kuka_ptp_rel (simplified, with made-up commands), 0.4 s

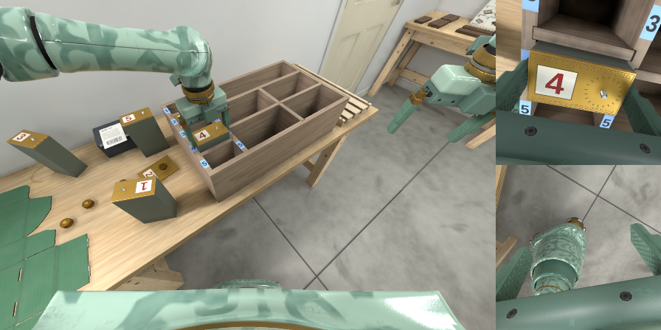R joints 108 72 -84 111 -127 129 6, 427 -372 283, 0 1 -100, -21 -98 -1, 110. L joints 112 24 -110 91 129 -90 125, 516 108 186, 0 0 -100, 59 -81 0, 98. Torso joints 307. Base. Head 0 54. Camera 151 0 547, 58 0 -81, 0 -100 0

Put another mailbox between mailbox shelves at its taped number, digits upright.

L: PTP_REL {A1 -0.94, A2 -0.09, A3 -0.22, A4 0.00, A5 -1.19, A6 0.84, A7 -0.07}
L: GRIP(87.5)
